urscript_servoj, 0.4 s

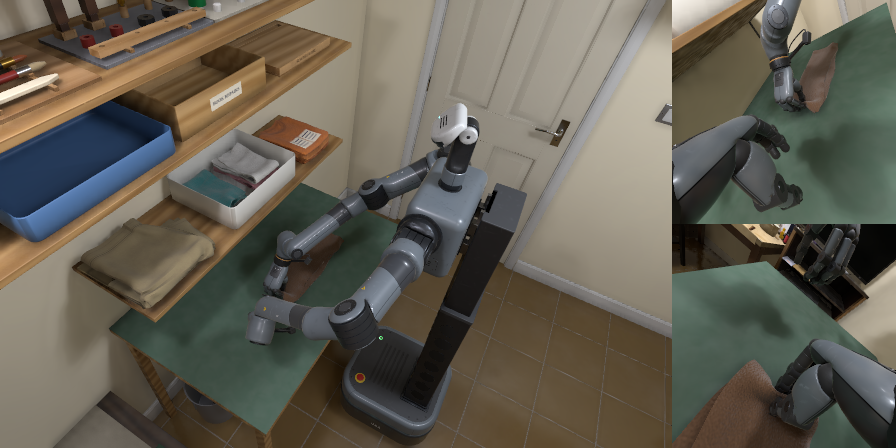R joints 63 -13 -84 32 91 -38 -40, 504 222 18, 0 -8 -100, 5 100 -8, 4, tips 17 24 124, 23 44 123, 6 46 124, -13 48 121. L joints 4 97 -39 106 131 -27 -65, 417 432 119, 0 -1 -100, -70 72 0, 50, tips 17 -13 124, 27 -80 125, 6 -80 125, -16 -80 121. Torso joints 747. Base. Camera -58 998 1365, 29 -64 -71, -88 -47 7
servoj([1.0992, -0.2287, -1.4644, 0.5649, 1.5879, -0.6563, -0.6952]) # right
rq_move(244) # right
set_thumb([0.017, 0.024, 0.124]) # right
set_index([0.023, 0.044, 0.123]) # right
set_middle([0.006, 0.046, 0.124]) # right
set_ring([-0.013, 0.048, 0.121]) # right
servoj([0.0613, 1.7005, -0.6861, 1.8469, 2.2882, -0.4778, -1.1424]) # left
rq_move(122) # left
set_thumb([0.017, -0.013, 0.124]) # left
set_index([0.027, -0.080, 0.125]) # left
set_middle([0.006, -0.080, 0.125]) # left
set_ring([-0.016, -0.080, 0.121]) # left
set_torso([0.747])
set_base([0.000, 0.000, 0.0000])

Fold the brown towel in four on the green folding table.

servoj([1.1118, -0.0258, -1.5109, 0.9042, 1.5020, -0.6089, -0.4966]) # right
rq_move(255) # right
set_thumb([0.021, 0.062, 0.110]) # right
set_index([0.022, 0.029, 0.114]) # right
set_middle([0.006, 0.037, 0.119]) # right
servoj([0.0595, 1.7042, -0.6854, 1.8510, 2.2903, -0.4748, -1.1427]) # left
rq_move(121) # left
set_base([0.000, 0.000, 0.0007])
